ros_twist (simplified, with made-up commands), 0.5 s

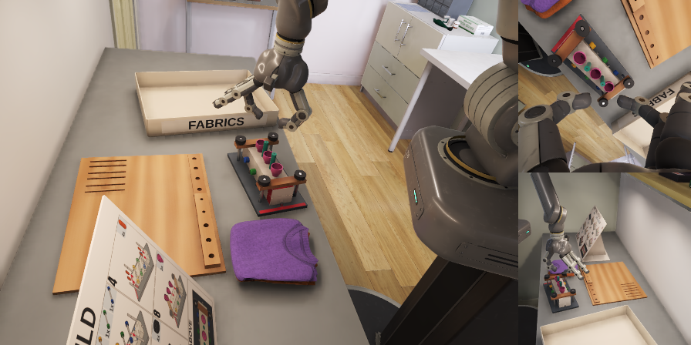R 453 -150 164, 6 -3 -100, 98 -17 6, 40, tips 0 -33 158, 30 124 157, 0 30 160, -30 125 157. Camera 368 574 588, 10 -77 -62, -96 -23 14

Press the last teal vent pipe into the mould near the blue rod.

twist: {linear: {x: 0.001, y: 0.000, z: 0.055}, angular: {x: 0.00, y: 0.00, z: 0.00}}
gripper: {position: 0.041}
thumb: {thumb_x: 0.000, thumb_y: 0.000, thumb_z: 0.000}
index: {index_x: 0.000, index_y: 0.000, index_z: 0.000}
middle: {middle_x: 0.000, middle_y: 0.000, middle_z: 0.000}
ring: {ring_x: 0.000, ring_y: 0.000, ring_z: 0.000}
